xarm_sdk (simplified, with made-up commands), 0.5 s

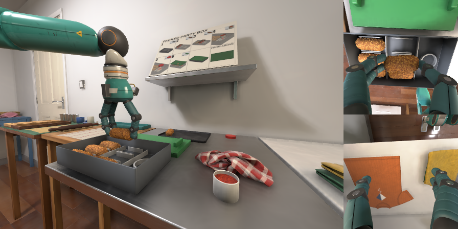R 379 -493 236, 0 0 -100, 0 100 0, 126, tips 0 -75 146, 12 74 147, -12 74 147. L 422 306 89, 11 4 -99, -2 -100 -4, 68, tips 0 46 146, 12 -38 146, -12 -41 147. Base. Head 24 4. Camera 177 37 161, 91 40 -7, 40 -92 0
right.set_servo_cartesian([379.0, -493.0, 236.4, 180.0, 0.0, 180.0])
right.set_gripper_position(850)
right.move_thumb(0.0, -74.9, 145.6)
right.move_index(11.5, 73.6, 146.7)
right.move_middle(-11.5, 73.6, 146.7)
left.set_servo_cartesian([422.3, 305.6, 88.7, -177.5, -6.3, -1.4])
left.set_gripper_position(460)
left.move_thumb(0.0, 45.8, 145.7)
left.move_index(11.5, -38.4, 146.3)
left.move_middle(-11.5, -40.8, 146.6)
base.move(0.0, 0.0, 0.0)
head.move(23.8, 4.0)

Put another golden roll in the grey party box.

right.set_servo_cartesian([379.2, -493.2, 236.4, 180.0, 0.0, 179.9])
left.set_servo_cartesian([407.5, 306.5, 87.0, -177.8, -5.7, -1.4])
left.set_gripper_position(357)
left.move_thumb(0.0, 39.4, 145.7)
left.move_index(11.5, -35.8, 146.0)
left.move_middle(-11.5, -36.7, 146.6)
base.move(0.1, 0.1, 0.0)
